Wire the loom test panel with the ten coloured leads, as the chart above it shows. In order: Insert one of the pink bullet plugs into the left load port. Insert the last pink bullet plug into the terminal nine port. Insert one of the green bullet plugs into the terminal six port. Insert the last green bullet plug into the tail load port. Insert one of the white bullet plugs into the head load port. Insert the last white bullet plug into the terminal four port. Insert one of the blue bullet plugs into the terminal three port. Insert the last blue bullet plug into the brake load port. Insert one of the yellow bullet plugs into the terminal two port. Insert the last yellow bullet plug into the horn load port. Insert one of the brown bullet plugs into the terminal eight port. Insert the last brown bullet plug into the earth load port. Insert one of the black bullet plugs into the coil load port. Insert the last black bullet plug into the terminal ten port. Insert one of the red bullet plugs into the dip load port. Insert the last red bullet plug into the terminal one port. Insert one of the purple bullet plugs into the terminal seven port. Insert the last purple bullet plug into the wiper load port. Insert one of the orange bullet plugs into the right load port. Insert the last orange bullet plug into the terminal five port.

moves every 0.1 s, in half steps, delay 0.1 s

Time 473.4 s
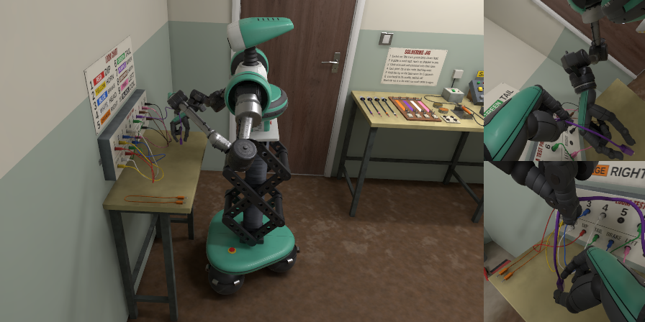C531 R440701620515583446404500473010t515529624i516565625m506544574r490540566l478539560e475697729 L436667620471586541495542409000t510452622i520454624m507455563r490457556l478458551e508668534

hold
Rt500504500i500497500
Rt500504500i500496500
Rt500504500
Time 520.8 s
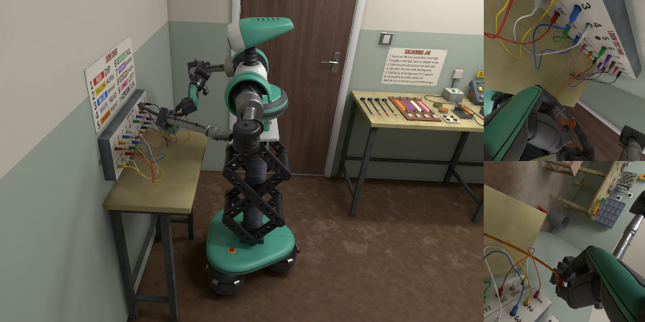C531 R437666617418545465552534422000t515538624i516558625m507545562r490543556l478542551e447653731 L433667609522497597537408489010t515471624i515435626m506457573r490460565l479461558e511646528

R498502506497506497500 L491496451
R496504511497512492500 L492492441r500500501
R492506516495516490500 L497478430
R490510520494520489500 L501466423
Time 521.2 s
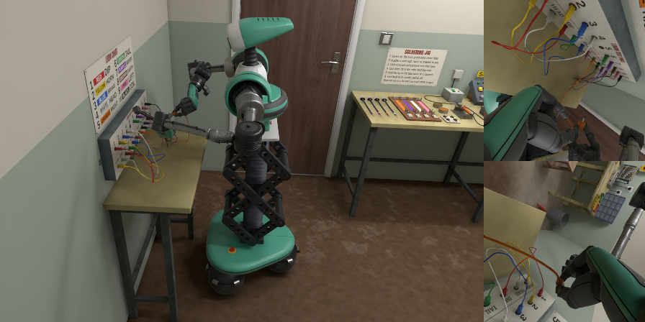C531 R436667619418548469549531418000t515538624i516558625m507545562r490543556l478542551e448654732 L431666598522497598537408489010t515471624i515435626m506457574r490460566l478461559e512647529

R486514525492526488500 L508458422
R481518527490530486500 L513452426
R469524525489532485500 L513456437
R459532523486532486500 L510466450
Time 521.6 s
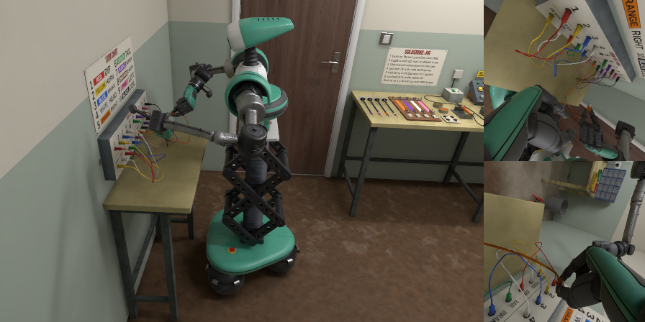C531 R432671625418554482534521408000t515538624i516558625m507545562r490543556l478542551e449658734 L433657581522497598537408489010t515471624i515435626m506457574r490460566l478461559e515650529

R448540519486532486500 L507474464
R437546514486532486500 L505482476
R427552513485530488500 L502490488
R419552510485528490500
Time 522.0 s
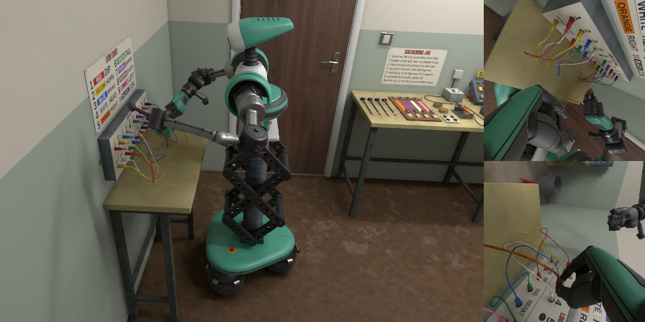C531 R420680629421562496512509401000t515538624i516558625m507545562r490543556l478542551e453666736 L434652574522497598537408489010t515471624i515435626m506457574r490460566l478461559e516651529

R411544509488524493500
R409534508491516496500
R419520505494508498500
R435508503e491488495
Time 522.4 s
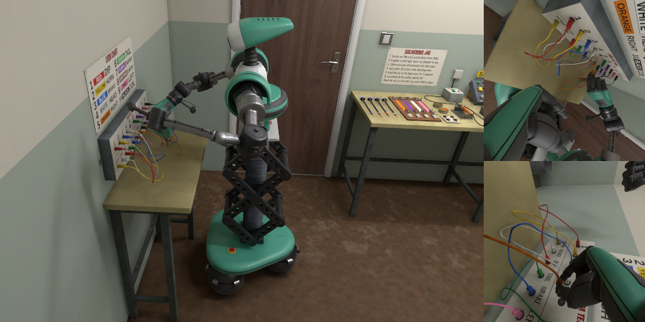C531 R402690631425566503497500400000t515538624i516558625m507545562r490543556l478542551e455671735 L434652574522497598536408489010t515471624i515435626m506457574r490460566l478461559e516651529

R452500501
R466500500499500502500
R483500500
hold
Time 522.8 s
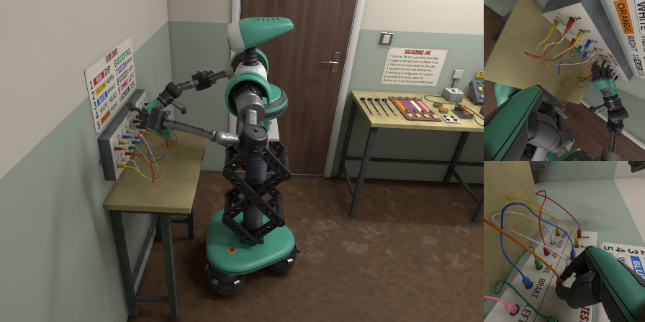C531 R392691631425566503496500400000t515538624i516558625m507545562r490543556l478542551e453669734 L434652574522497597536408489010t515471624i515435626m506457574r490460566l478461559e516651529

hold
hold
hold
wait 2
R493498502499502497500
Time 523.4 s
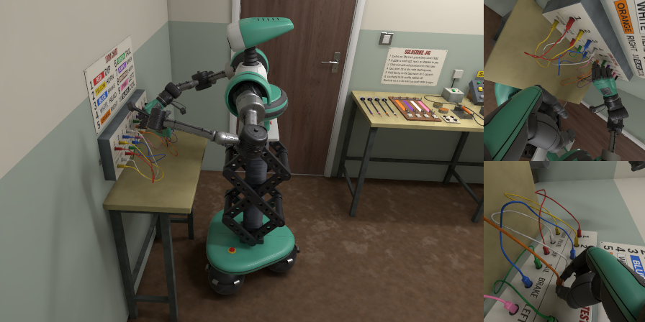C531 R392691631424565503497500400000t515538624i516558625m507545562r490543556l478542551e453669734 L434652574522497597536408489010t515471624i515435626m506457574r490460566l478461559e516651529

R487496501500502496500
R485496501
R487498501
R489500502
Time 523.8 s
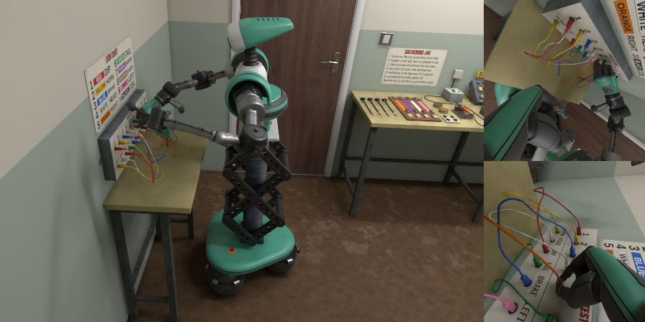C531 R390690631426567503496500400000t515538624i516558625m507545562r490543556l478542551e453669733 L434652574522497597536408489010t515471624i515435626m506457574r490460566l478461559e516651529

R489500500
hold
hold
hold
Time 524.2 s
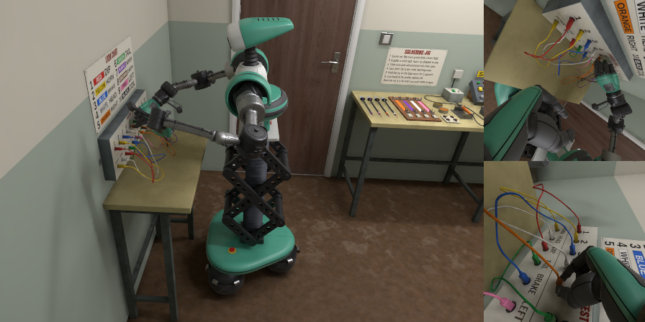C531 R388691631426567503496500400000t515538624i516558625m507545562r490543556l478542551e452668732 L434652574522497597537408489010t515471624i515435626m506457574r490460566l478461559e516651529

hold
R496500500t504526488i506472486
R493500502
R493502502500500511500
R495502502502500524500
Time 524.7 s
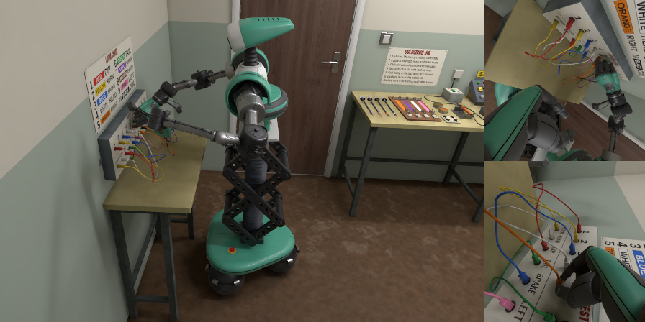C531 R387690631425566503496500400000t516538624i516558625m507545562r490543556l478542551e452668732 L434652574522497597537408489010t515471624i515435626m506457574r490460566l478461559e516651529

R497504501501500530500
R495502502501500532500
R492504503501500532500
R488504504502502529500
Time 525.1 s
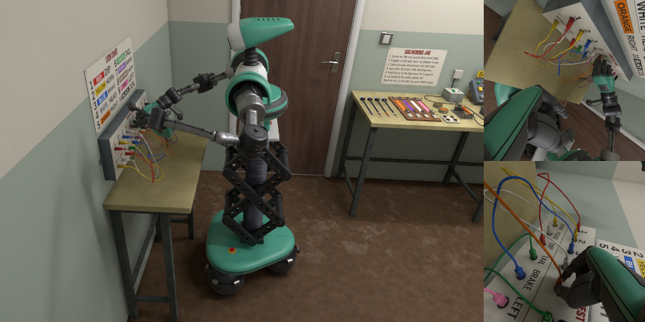C531 R387691631413549503496499400000t518538624i516558625m507545562r490543556l478542551e455673733 L435652574522497597537408489010t515471624i515435626m506457574r490460566l478461559e516651529

R481502506501502520500t501527488i506471486
R476502506
R474502507501500503500
R473500509t499527488 Li501500500
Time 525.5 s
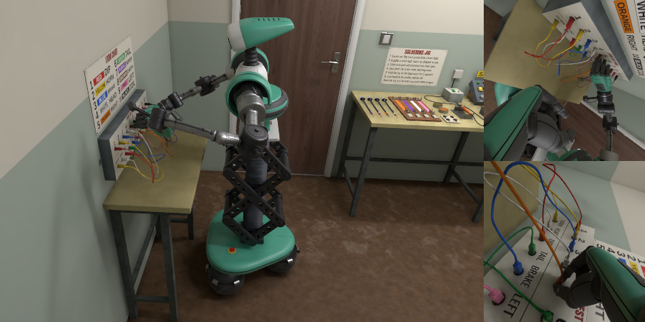C531 R385691631408539503497499400000t518537624i516558625m507545562r490543556l478542551e457677734 L435652574522497597537408489010t515471624i515435626m506457574r490460566l478461559e516651529

R473502509
Rt500528487i505472486 Li500500499
hold
Li499500500
Rt499521491i503479491
